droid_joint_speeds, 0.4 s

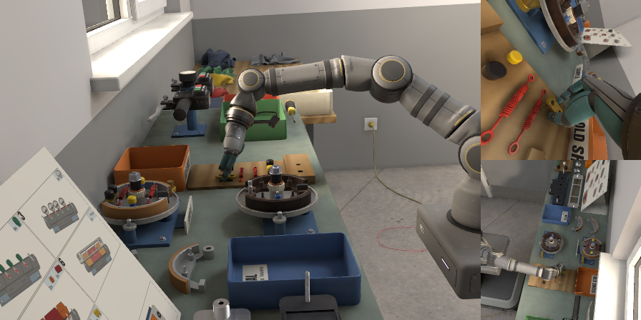R joints 41 53 49 56 0 65 -98, 622 -65 25, 31 -6 -95, 19 98 0, 13, tips 13 22 105, 13 57 106, 6 37 59. Torso joints 411. Base. Camera 553 1071 463, 3 -94 -34, -100 -1 -5

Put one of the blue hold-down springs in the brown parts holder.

[-0.04, -0.03, 0.00, -0.13, 0.00, 0.12, 0.05, 0.84, 0.000, 0.000, 0.000, 0.000, 0.000, 0.000, 0.000, 0.000, 0.002, 0.000, 0.000, 0.000, 0.000]
